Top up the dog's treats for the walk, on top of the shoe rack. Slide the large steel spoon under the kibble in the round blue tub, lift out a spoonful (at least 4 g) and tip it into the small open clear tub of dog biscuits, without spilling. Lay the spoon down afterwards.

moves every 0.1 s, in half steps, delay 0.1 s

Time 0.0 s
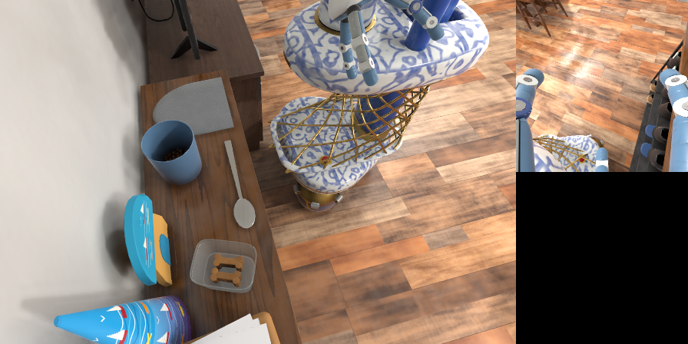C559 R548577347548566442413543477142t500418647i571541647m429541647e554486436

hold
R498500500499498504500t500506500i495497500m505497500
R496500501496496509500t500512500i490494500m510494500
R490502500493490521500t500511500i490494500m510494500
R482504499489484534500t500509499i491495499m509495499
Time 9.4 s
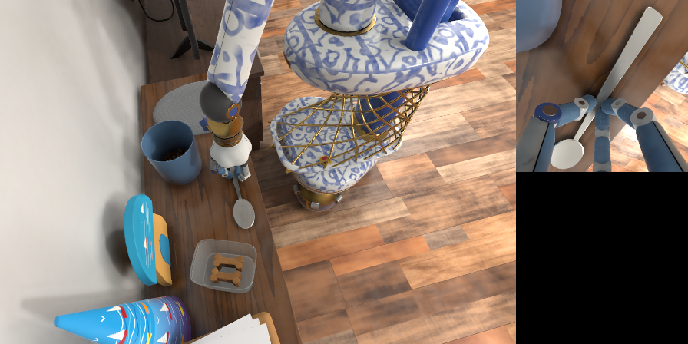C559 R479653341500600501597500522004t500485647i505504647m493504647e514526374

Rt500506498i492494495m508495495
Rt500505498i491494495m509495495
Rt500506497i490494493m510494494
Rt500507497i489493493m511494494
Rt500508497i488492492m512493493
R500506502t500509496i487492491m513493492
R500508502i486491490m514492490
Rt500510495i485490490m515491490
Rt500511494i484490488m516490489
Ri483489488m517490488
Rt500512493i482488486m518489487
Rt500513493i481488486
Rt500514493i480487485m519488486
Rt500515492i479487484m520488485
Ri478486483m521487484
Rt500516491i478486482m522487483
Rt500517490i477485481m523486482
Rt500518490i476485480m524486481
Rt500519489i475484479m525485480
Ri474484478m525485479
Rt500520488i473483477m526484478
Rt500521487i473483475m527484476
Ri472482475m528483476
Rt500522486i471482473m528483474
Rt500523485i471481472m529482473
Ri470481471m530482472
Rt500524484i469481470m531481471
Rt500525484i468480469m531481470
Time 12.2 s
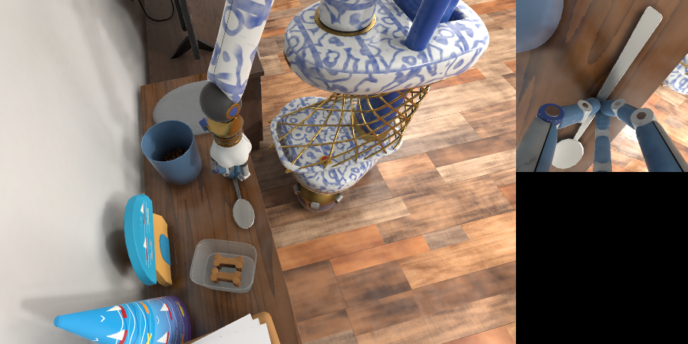C559 R479653341499600500597501523000t500489645i504504646m494504646e514526374

Rt500526483i468480468m532481469
Rt500526482i467479466m533480467
R500506500
R500500500
R504490501500506500500
R512478503500512500500
R519464507500518500500
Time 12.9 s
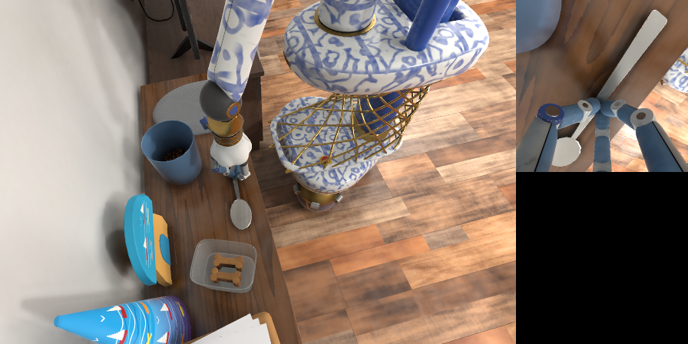C559 R480651341500600500598500519000t500489645i504504646m494504646e515524375

R526452511500528500500
R532448512500536500500
R532452510500538500500
R531456510502538499500
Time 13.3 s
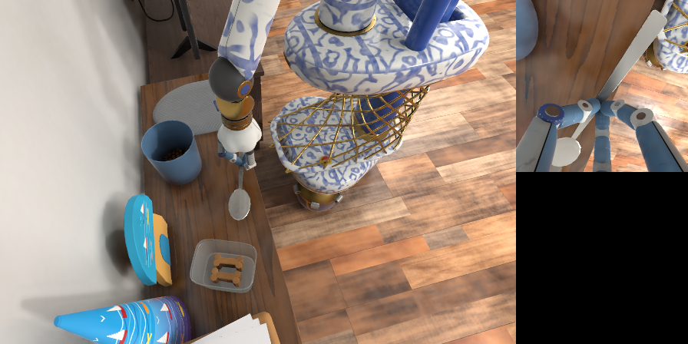C559 R486640343499600500600501494000t500489645i504504646m494504646e523514378

R529458507504538499500
R526458502504538499500
R525458500507538498500e543482502
R523458498509536496500
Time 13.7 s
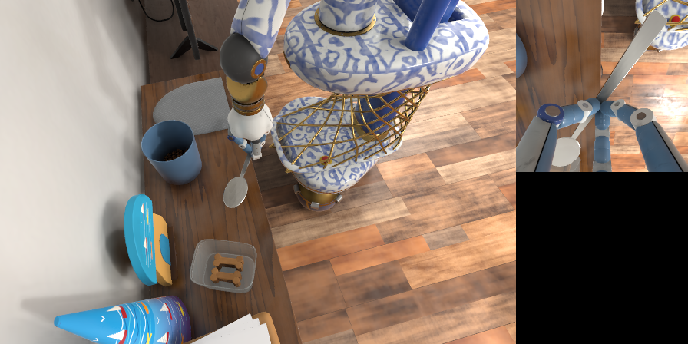C559 R493631345501600503594500465000t500489645i504504646m494504646e532509380

R522458493509536496500
R519460490509536496500
R517460488510536494500
R514460485511536490500
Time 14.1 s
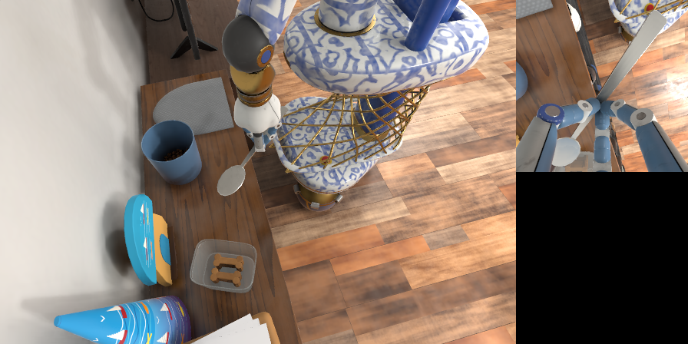C559 R498621343507599509579500438000t500489645i504504646m494504646e538507380

R510462486513536491500
R506464483513534491500
R503464480511534488500
R501466480510534486500
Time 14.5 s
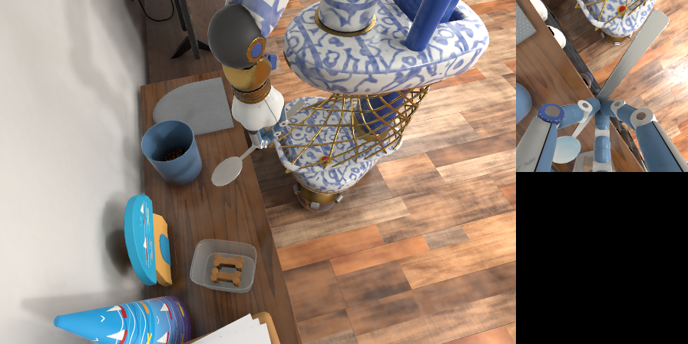C559 R499613339516598514562501422000t500489645i504504646m494504646e537509379

R497468479508534485500e485518484
R493470478508534485500
R491472479508534484500
R487474478506534483500
